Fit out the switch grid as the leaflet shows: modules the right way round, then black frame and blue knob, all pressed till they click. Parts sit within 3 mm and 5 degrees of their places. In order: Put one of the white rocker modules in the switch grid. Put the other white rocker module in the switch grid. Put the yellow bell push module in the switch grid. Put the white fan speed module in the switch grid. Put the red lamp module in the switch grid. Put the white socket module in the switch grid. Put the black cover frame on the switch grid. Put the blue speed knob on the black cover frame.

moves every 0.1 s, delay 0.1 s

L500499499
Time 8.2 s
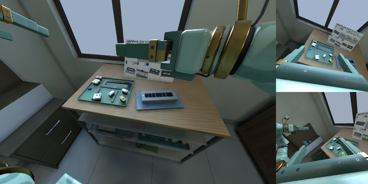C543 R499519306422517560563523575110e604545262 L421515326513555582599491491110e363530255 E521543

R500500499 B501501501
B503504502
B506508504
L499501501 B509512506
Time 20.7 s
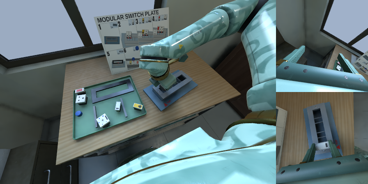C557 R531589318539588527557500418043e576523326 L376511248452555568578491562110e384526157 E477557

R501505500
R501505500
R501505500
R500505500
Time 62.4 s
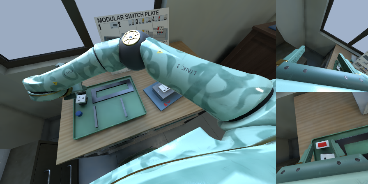C557 R420604320482584552595500532057e498536303 L376511248452555568578491562110e384526157 E477557

R500502501
hold
hold
R500499500500501500460
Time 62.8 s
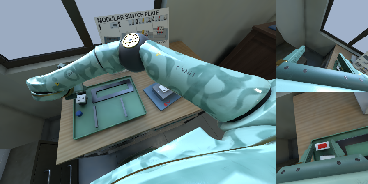C557 R419605320482584552595500532057e498537303 L375511248452555568578491562110e384526157 E477557

R500499500500501500460
R500499499500500500460
R501499500500500500490
R501499500500500500490
R500499500500500500490
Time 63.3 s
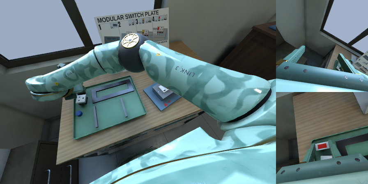C557 R419605320483584552595500532043e497537302 L376511248452555568578491562110e384526157 E477557

hold
hold
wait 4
R501489499
R501476499
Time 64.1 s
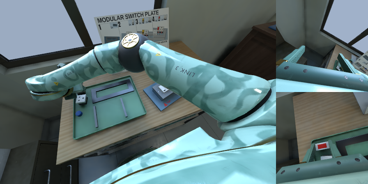C557 R419604320483584552595500532043e497537302 L376511248452555568578491562110e384526157 E477557

R503462500
R508454501
R524459502500502501500
R540470504499505502500
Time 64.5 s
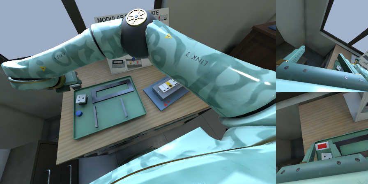C557 R422588321482583552595501532043e500528305 L375511249452555568578491562110e384526157 E477557

R551483506498508503500
R557494506496511503500
R559500506495515502500
R560501506495518501500
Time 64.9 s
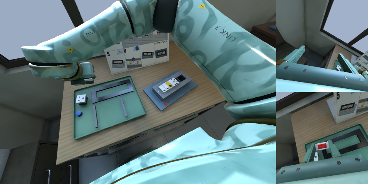C557 R443582323484584551598507519043e516518316 L375511249452555568578491562110e384526157 E477557

R560500506495521498500
R562500506494523497500
R562501506495523496500
R562501506496523495500
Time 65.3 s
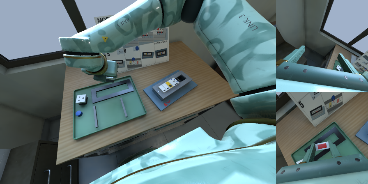C557 R468582326500588547599506489043e532515323 L375511248452555568578491562110e384526157 E477557

R561500506497523494500
R562500505498524493500
R562500505499524493500
R562500505500524493500
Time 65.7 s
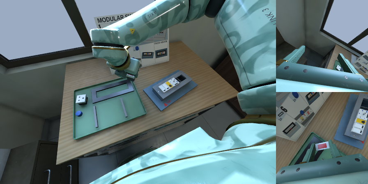C557 R494582328521589540590498457043e547513326 L375511248452555568578491562110e384526157 E477557

R562500505502523494500
R561500505503522495500
R560500505504520496500
R560500505505518498500
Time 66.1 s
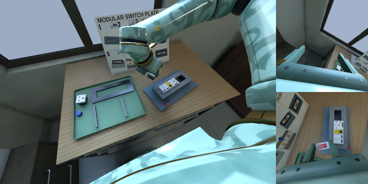C557 R520582331539586533572494431043e563512326 L375511249452555568578491562110e384526157 E477557

R559500505505514499500
R558501505504510500500
R554505505503507500500
R547510504502504500500
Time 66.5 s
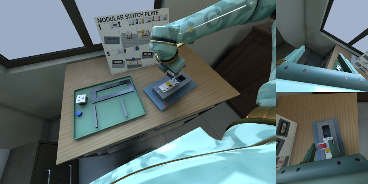C557 R544582333544584531558499419043e585513321 L375511249452555568578491562110e384526157 E477557

R530515502501502500500
R513517501
R503512500
hold
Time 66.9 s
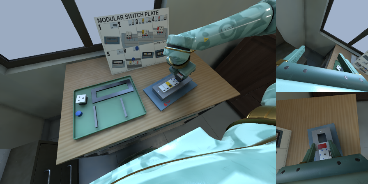C557 R554588334545584531556500417043e597517316 L375511248452555568578491562110e383526157 E477557

hold
R501500499
hold
hold
hold
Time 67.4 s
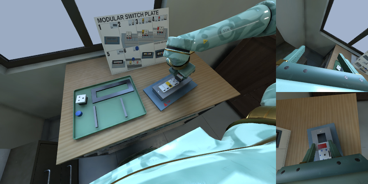C557 R554589334545584531556500417043e598518316 L375511248452555568578491562110e384526157 E477557

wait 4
R500501500
R501503501
R502504501
R501505501501500500500
R500505500
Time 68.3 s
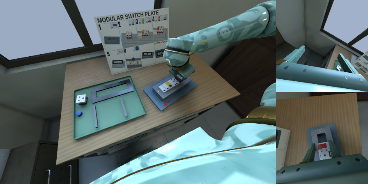C557 R555590334545584531556500417043e598519316 L376511248452555568578491562110e384526157 E477557

R500505500
R501505500
R501504500
R500504500
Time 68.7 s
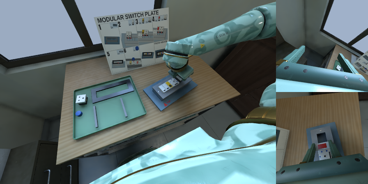C557 R555593335545583531556500417043e597520317 L375511248452555568578491562110e384526157 E477557

R500505499
R500506500
R500505500
R500505500
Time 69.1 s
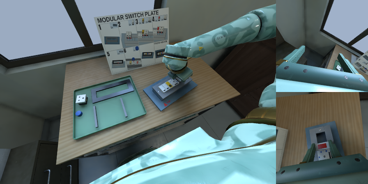C557 R555595334545584531556500417043e597521317 L375511248452555568578491562110e384526157 E477557

R500506500
R500507500
R500506500
R500507500
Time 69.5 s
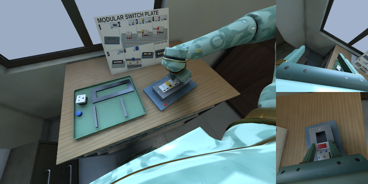C557 R555597335545583532556501417043e596522318 L375511248452555568578491562110e383526157 E477557

R500508500
R501509500
R500508500
R500509500
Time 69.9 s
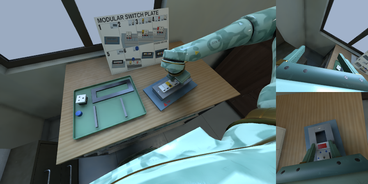C557 R555599335546583532556500417043e596523318 L376511249452555568578491562110e384526157 E477557

R500500500500500500500
R500500500499500501500
hold
hold
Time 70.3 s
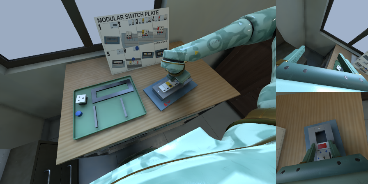C557 R555598334546583531556500417043e596523318 L376511248452555568578491562110e384526157 E477557

hold
hold
R500500500500500500500
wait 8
R500500500500500500514
hold
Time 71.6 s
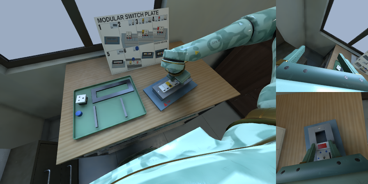C557 R555599335546583531556500417043e596523318 L376511248452555568578491562110e383526157 E477557

hold
hold
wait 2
R497490497500500501500
R492480494500499501500
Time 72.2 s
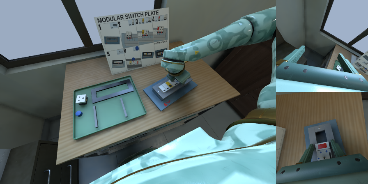C557 R555598334546583531556500417057e596523318 L376511248452555568578491562110e384526157 E477557

R479475490500498501500
R465475487500497503500
R454484486500494506500
R447494486501490509500
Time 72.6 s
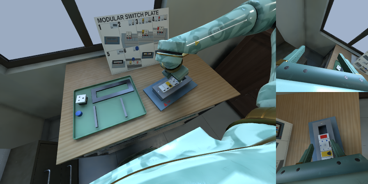C557 R546589331542584533558502419057e590518320 L376511248452555568578491562110e383526157 E477557

R444500486501485511500
R442500486502482512500
R441500486503479512500
R441500486504478512500e465502507
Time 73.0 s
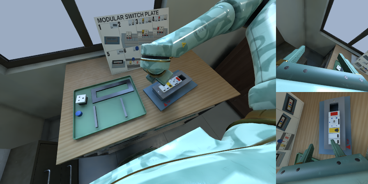C557 R523587325523588541572513432057e576519326 L376511248452555568578491562110e383526157 E477557

R441500486505478510500
R441499485505477508500
R443500484505479503500
R444499485504480499500
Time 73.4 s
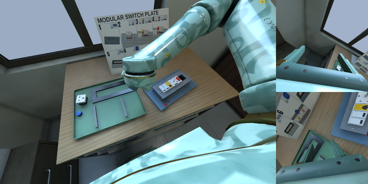C557 R498587319496586550587527460057e559520328 L375511249452555568578491562110e384526157 E477557

R444499484503481495500
R445500484503482492500
R445500483503483491500
R446500484502483491500
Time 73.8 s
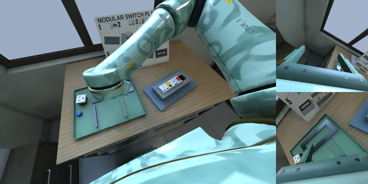C557 R471587311488584553597520489057e535519325 L375511248452555568578491562110e384526157 E477557

R446499484502483491500
R446499484502484491500
R446500484502487493500
R446500485501490495500
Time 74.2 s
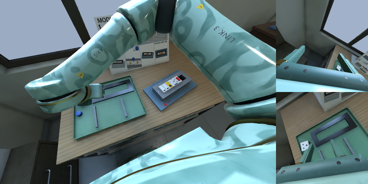C557 R448587305488584552599506512057e515518315 L375511249452555568578491562110e384526157 E477557

R449503487501493497500
R454507490501495498500
R470511497
R484512503
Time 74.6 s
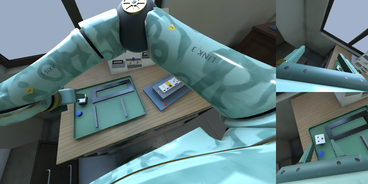C557 R428589300489584552598500521057e499522302 L375512249452555568578491562110e384526157 E477557

R495509504
hold
hold
hold
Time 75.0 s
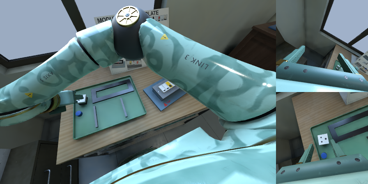C557 R426592301488584552598501521057e496525300 L375511249452555568578491562110e384526157 E477557

hold
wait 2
R500506503
R500512507500501500500
R500517509500502500500
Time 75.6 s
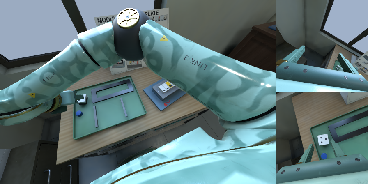C557 R426594302488584552598501521057e496526300 L375511249452555568578491562110e384526157 E477557

R500518510500502500500
R499518510
R499516509
R499512507500500500500
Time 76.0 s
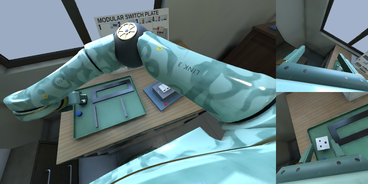C557 R425602306489584553598501519057e496531301 L375511249452555568578491562110e384526157 E477557

R500507505
R500503502
R500501501
hold
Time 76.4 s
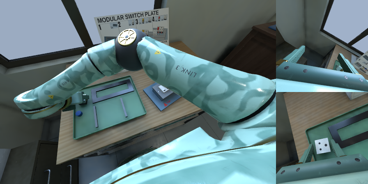C557 R425605308490584553598501519057e496534301 L375511249452555568578491562110e384526157 E477557

hold
R500499499500500500460
R500499499500500500460
R500500500500500500460
R500500500500500500490
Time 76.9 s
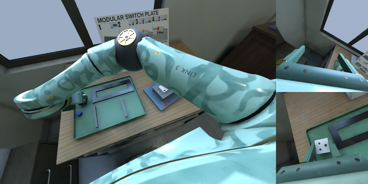C557 R425605308490584553598501519043e496534301 L375511249452555568578491562110e384526157 E477557

R501500500500500500490
R501500500500500500490
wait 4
R500489499
R501476499
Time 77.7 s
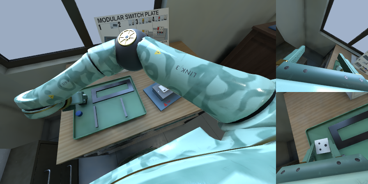C557 R425605308489584552598501519043e496534301 L375511249452555568578491562110e384526157 E477557

R503462500
R508455502
R522459505500497498500
R538469509501494496500
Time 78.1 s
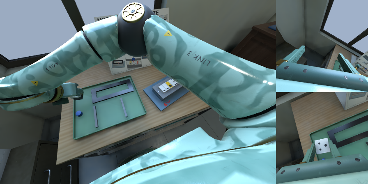C557 R428589308489584552598501519043e498525302 L375512249452555568578491562110e384526157 E477557

R549483511500490494500
R553494512498486492500
R554499513497481491500
R555501513495477491500
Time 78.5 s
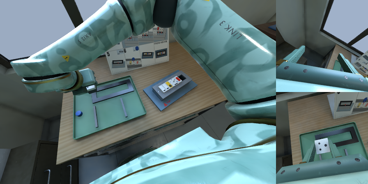C557 R448583313487586550593493536043e514514314 L375512249452555568578491562110e384526157 E477557

R555501512492474492500
R554501511490471493500
R554500511489470495500
R553501510489470498500
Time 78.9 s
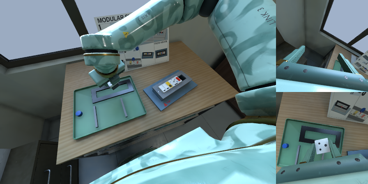C557 R470583318480592533570490571043e542513325 L375511249452555568578491562110e384526157 E477557

R553501510490470500500
R553500510491469502500
R552500510492469504500
R553501511492469505500
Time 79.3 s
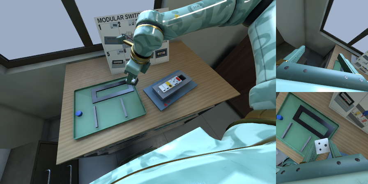C557 R493583323469595509533502594043e577518325 L375511249452555568578491562110e384526157 E477557

R553501511493470507500
R553500511493470509500
R553500510496470510500
R553500511498472511500
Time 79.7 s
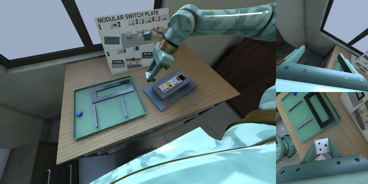C557 R512583327461591487494511599043e603526314 L375511249452555568578491562110e384526157 E477557

R554501511500475510500
R555501512502477509500
R555501512504482507500
R555501512504486505500
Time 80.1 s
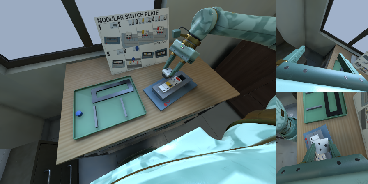C557 R535583332455585472457507590043e616532302 L375511249452555568578491562110e383526157 E477557

R551506511503491502500
R544512510502495501500
R528517507
R513518503
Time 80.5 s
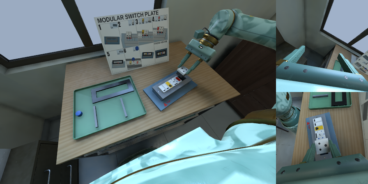C557 R556585337454584470444500583043e622535294 L375511249452555568578491562110e383526157 E477557

R504512500
hold
hold
hold
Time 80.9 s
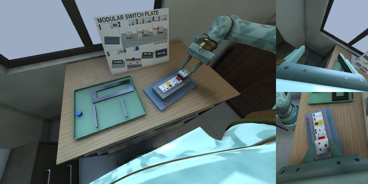C557 R559590337455584470444500583043e623535294 L375511249452555568578491562110e383526157 E477557

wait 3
R501501500
R501503500
R501505500
R501505500
R501505500501500500500
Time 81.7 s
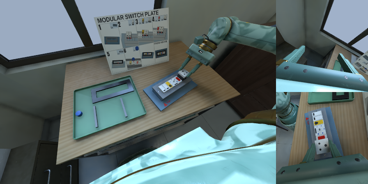C557 R559591338455584470444500583043e623536294 L375511249452555568578491562110e383526157 E477557

R500505500
R500505499
R500505500
R500506500
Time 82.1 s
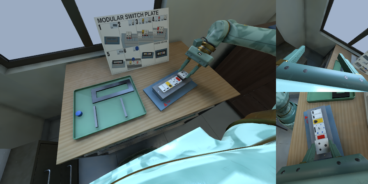C557 R560594338455584470444499583043e623536294 L375511249452555568578491562110e383526157 E477557

R500506500
R500505500
R500505500
R500505500
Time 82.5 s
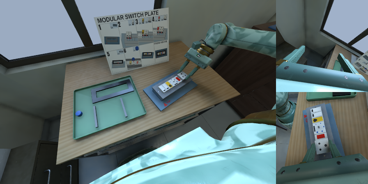C557 R560596338455584470444499583043e622536294 L375511249452555568578491562110e383526157 E477557

R500505500
R500505500
R500505500
R500506500
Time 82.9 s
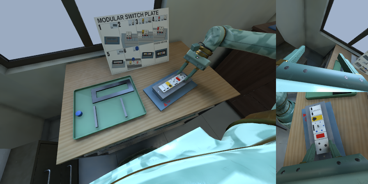C557 R560598338455584470444499583043e622536294 L375511249452555568578491562110e383526157 E477557

R500509500
R500511500
R500500501500500500500
hold
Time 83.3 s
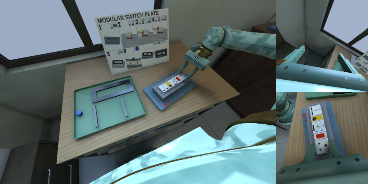C557 R560599338455584470444500583043e622537295 L375512249452555568578491562110e384526158 E477557

hold
hold
hold
hold
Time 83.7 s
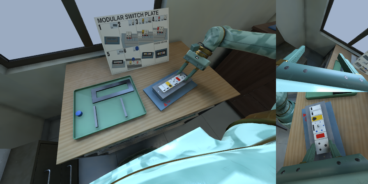C557 R560599338455584470444500583043e622537295 L375511249452555568578491562110e383526157 E477557

R500500500
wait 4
R500500500500500500514
hold
hold
hold
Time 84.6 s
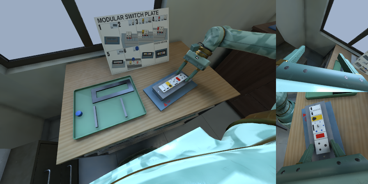C557 R560599338455584470444500583057e622536295 L375511249452555568578491562110e383526157 E477557

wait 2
R503489502
R502479503501500500500
R487474501
R469476498501501500503
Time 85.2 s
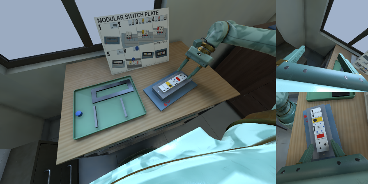C557 R560593338455584471444499583057e622536294 L375511249452555568578491562110e383526157 E477557

R455485495501502500500
R447494492502503500511
R444499491503504501500
R444500491503505501513
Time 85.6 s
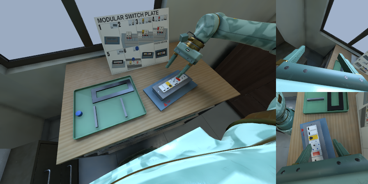C557 R540588336455585474447497584071e618534300 L375511249452555568578491562110e383526157 E477557

R444500491503506501500e477495524
R443501490502506502514e474494525
R442500490501506501500
R443500490500506501509
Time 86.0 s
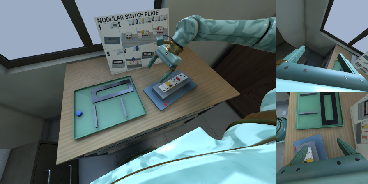C557 R516588332452586480454494588098e608533310 L375511248452555568578491562110e383526157 E477557

R444500490499505500500
R443500490498505500500
R444500490498505500500
R444501490498504500500
